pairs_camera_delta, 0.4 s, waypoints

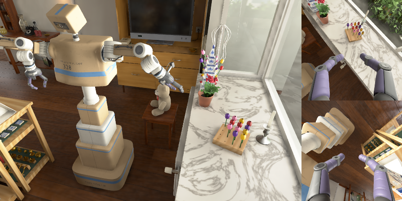R -748 -94 1366, 1 73 69, -90 30 -31, 36, tips 0 -27 146, 0 26 147. L 144 -59 1086, 63 47 62, 58 25 -78, 42, tips 0 30 145, 0 -29 146. Base. Camera 1110, -2 -83 -56

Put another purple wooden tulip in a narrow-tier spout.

R: position x=+3 y=+0 z=-1 rotation rx=+0.0 ry=-0.1 rz=+0.1 grip=-1 thumb thumb_x=+0 thumb_y=-1 thumb_z=+0 index index_x=+0 index_y=+0 index_z=+0 | L: position x=+3 y=+2 z=+0 rotation rx=+0.0 ry=-0.1 rz=+0.1 grip=+1 thumb thumb_x=+0 thumb_y=+0 thumb_z=+0 index index_x=+0 index_y=-1 index_z=+0 | base forward=+29 left=+103 turn_left=+5.9
